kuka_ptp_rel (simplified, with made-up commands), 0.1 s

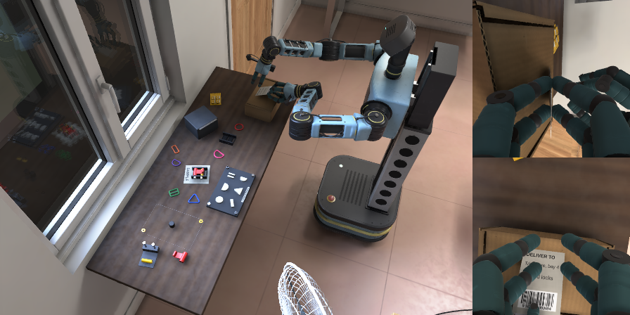R joints 80 -4 -51 49 44 -98 125, 634 -11 135, 28 3 -96, 9 -100 0, 21, tips 18 -19 131, 19 19 131, -19 19 131, -19 -19 131. L joints 91 26 -106 118 -164 84 103, 548 26 114, 92 -5 -40, 40 -2 92, 0, tips 19 7 131, 19 -6 131, -19 -6 131, -19 7 131. Torso joints 507. Base. Camera 153 1381 1439, 24 -56 -79, -93 -37 -2

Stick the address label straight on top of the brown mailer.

R: PTP_REL {A1 -0.90, A2 -0.22, A3 -0.50, A4 -0.37, A5 -0.25, A6 0.68, A7 0.01}
R: GRIP(21.8)
L: PTP_REL {A1 0.44, A2 0.33, A3 0.59, A4 -0.48, A5 2.99, A6 -1.28, A7 -0.98}
